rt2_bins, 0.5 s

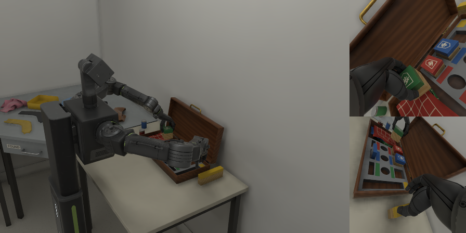R 501 -235 116, 2 2 -100, 67 74 3, 44, tips 12 11 105, 17 68 105, 3 68 105, -11 68 102, -23 70 92. L 555 141 127, 0 0 -100, -96 26 0, 49, tips 13 -10 105, 18 -71 105, 3 -72 105, -11 -71 102, -23 -67 92. Base. Camera -394 -1358 1048, 50 75 -42, 84 -55 2

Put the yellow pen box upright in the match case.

0 147 122 122 128 129 178 110 128 127 128 128 129 128 128 129 128 128 128 128 128 129 128 132 65 129 129 127 143 147 128 128 128 128 128 128 128 128 128 128 128 128 128 128 128 128 128 128
